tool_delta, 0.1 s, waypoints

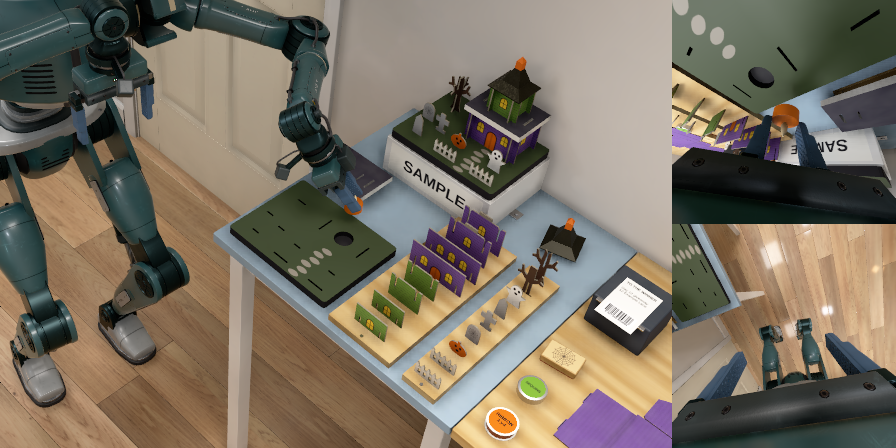R -276 1026 1223, 0 100 0, -77 0 -63, 110. L 149 1247 1311, 56 82 -5, 8 0 100, 34. Base. Camera 1320, 6 71 70, 100 -9 0

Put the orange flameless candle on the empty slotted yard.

R500500500500500500500 L522461516494500490466
